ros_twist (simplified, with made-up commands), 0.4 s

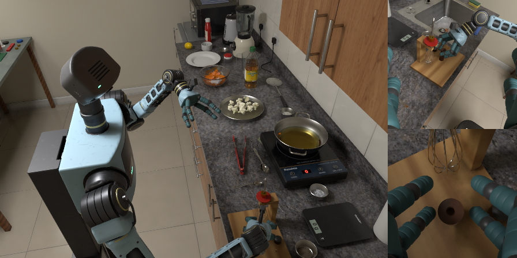R 544 -127 83, 36 63 -69, 87 -49 0, 35, tips 19 -26 131, 19 26 131, -19 26 131, -19 -26 131. L 396 169 396, 39 -84 -37, -85 -49 22, 112, tips 19 66 131, 19 -66 131, -19 -66 131, -19 66 131. Base. Camera 250 -749 1082, 9 78 -62, 99 -16 -6

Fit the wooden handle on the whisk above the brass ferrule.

right_twist: {linear: {x: 0.001, y: -0.001, z: -0.017}, angular: {x: 0.00, y: 0.00, z: 0.00}}
right_gripper: {position: 0.036}
right_thumb: {thumb_x: 0.000, thumb_y: 0.000, thumb_z: 0.000}
right_index: {index_x: 0.000, index_y: 0.000, index_z: 0.000}
right_middle: {middle_x: 0.000, middle_y: 0.000, middle_z: 0.000}
right_ring: {ring_x: 0.000, ring_y: 0.000, ring_z: 0.000}
left_twist: {linear: {x: 0.000, y: 0.000, z: 0.000}, angular: {x: 0.00, y: 0.00, z: 0.00}}
left_gripper: {position: 0.112}
left_thumb: {thumb_x: 0.000, thumb_y: 0.000, thumb_z: 0.000}
left_index: {index_x: 0.000, index_y: 0.000, index_z: 0.000}
left_middle: {middle_x: 0.000, middle_y: 0.000, middle_z: 0.000}
left_ring: {ring_x: 0.000, ring_y: 0.000, ring_z: 0.000}
cmd_vel: {linear: {x: 0.000, y: 0.000}, angular: {z: 0.000}}
